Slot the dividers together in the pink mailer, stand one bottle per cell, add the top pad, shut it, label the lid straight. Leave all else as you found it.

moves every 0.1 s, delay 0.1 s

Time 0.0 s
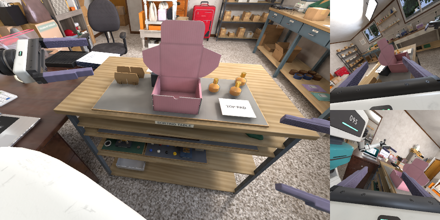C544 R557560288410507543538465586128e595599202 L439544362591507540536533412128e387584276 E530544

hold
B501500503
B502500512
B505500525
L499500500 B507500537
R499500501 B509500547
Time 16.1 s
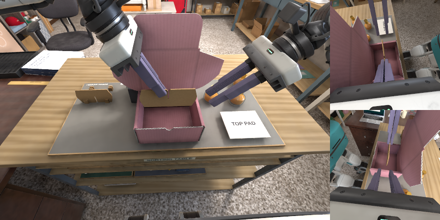C551 R531569320432573497496500600030e612569278 L498564320547588502505500400002e399513286 E497550

R498501500 L500524500
R488506501 L499529501
R476511501 L499527500
R467516502 L500524500
R465519502 L500522500
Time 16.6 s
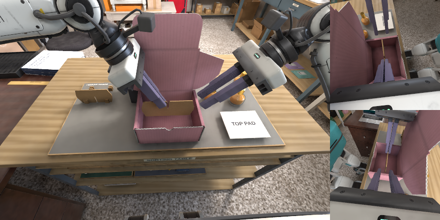C551 R522573320432573497495500600030e607572280 L498578320547588502504500400002e398519287 E497550

R474520501e484514504 L500519500
R484519500 L499516500
R491517500 L500513500
R493515500 L500512500
R495513500 L500507500
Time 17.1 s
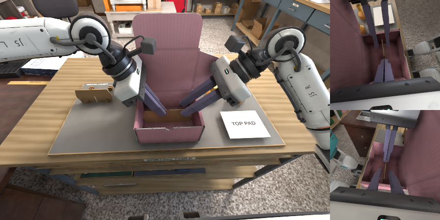C551 R512583321432573497496500600030e602577280 L498586320547588502504500400002e398523288 E497550

R496511499500500500470
hold
hold
R500500500
hold
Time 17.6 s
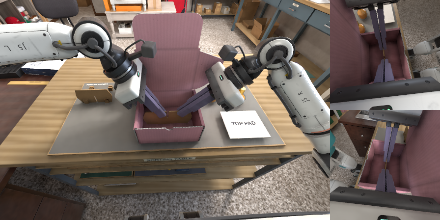C551 R511586320432573497495500600002e602579279 L498587320547588502505500400002e398523288 E497550

hold
L500500500500500500520
hold
hold
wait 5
L495488500
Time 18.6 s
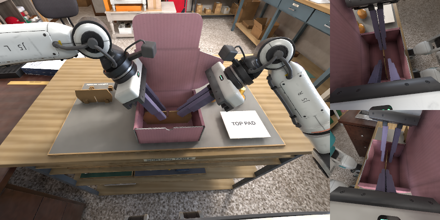C551 R511586320432573497496500600002e602579279 L498587320547588502505500400022e398523288 E497550

L488474500500500500508e492487492
L482463500e487482487
L478459499
L471460501
L464465503
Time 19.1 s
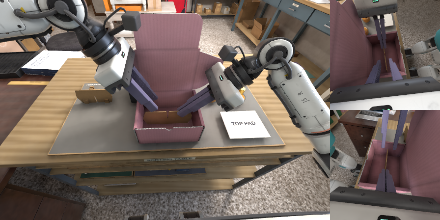C551 R511586320432573497496500600002e602579279 L489570320547588502505500400030e390516281 E497550

L459479505
L456493508500500499500
L451505511500500496500
L447511514500501494500
L447513519500501493500e481516478
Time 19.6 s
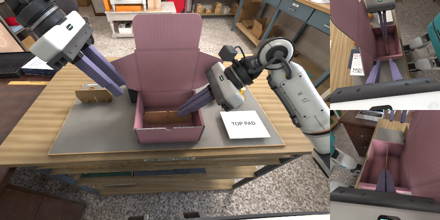C551 R511586320432573497496500600002e602579279 L464564324551586503505500400030e377523268 E497550

L449512523500500494500
L450511527500499496500
L450511529500500497500
L452511529500500497500
L457511527500500498500
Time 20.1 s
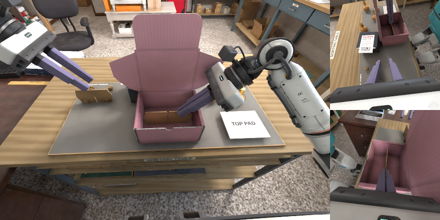C551 R511586320432573497496500600002e602579279 L436570338560580502504500400030e375529266 E497550

L470511520501500499500
L484511513
L495511506
L501509502
L502506501
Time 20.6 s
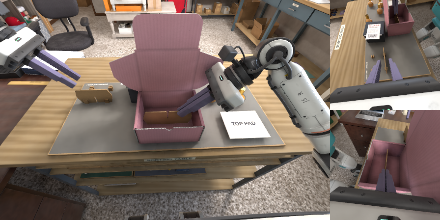C551 R511586320432573497496500600002e602579279 L424576345562579503504500400030e377531269 E497550

hold
L501500500
hold
L501501500
L503509500
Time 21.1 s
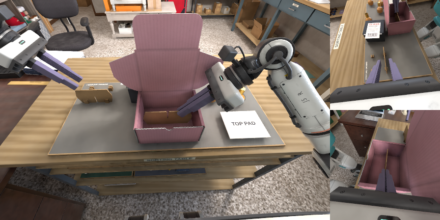C551 R511586320432573497496500600002e602579279 L425577346561579503504500400030e377531269 E497550

L505518501
L506519501
L505516501
L504513500e500502501
L503511500500500500470e499501501
